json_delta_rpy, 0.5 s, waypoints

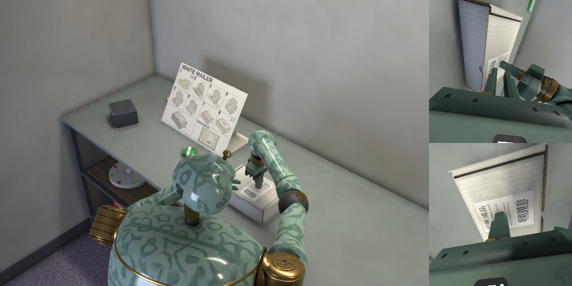R 637 -31 905, 3 0 -100, -92 39 -2, 0. L 566 37 942, 70 -50 -51, 47 -20 86, 15. Base. Camera -611 -344 2053, 75 29 -60, 36 -93 -1

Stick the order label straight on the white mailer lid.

{"right": {"position": {"x": -15.9, "y": 6.8, "z": 5.5}, "rotation": {"roll": 0.0, "pitch": 0.4, "yaw": 0.0}}, "left": {"position": {"x": 43.3, "y": 55.6, "z": 22.4}, "rotation": {"roll": 7.7, "pitch": 13.1, "yaw": 2.1}, "grip": 0.38}, "base": {"forward": -0.1, "left": 0.1, "turn_left": 0.0}}
